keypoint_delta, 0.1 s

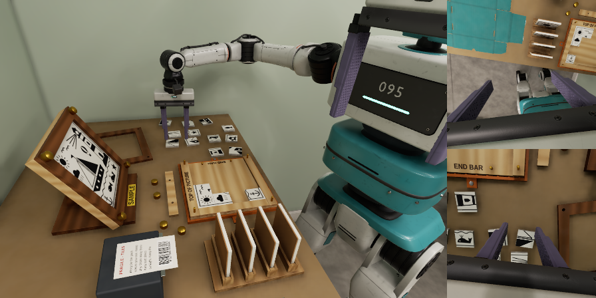R -148 470 826, 1 100 -5, -99 0 -15, 59. L 220 154 314, 0 100 0, -52 0 86, 128. Base. Camera 1391, 2 53 85, 100 -5 0

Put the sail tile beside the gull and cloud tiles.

R481510525500500507500501509 L500500500 B500500500
